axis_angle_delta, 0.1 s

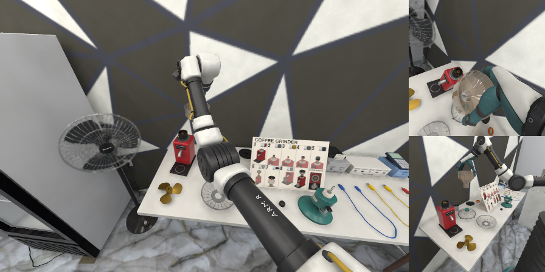R 672 -133 468, 1 0 -100, 100 9 1, 96, tips 15 -16 120, 21 112 120, 4 110 124, -12 105 122, -28 102 104. Base. Camera 84 -24 725, 80 -20 -57, -24 -97 0

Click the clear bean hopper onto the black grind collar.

position: -0.1 0.0 0.0; thumb: -0.1 0.7 0.1; index: -0.1 -1.0 0.4; middle: 0.0 -1.0 0.2; ring: 0.0 -0.3 0.1; little: 0.0 0.2 -0.2
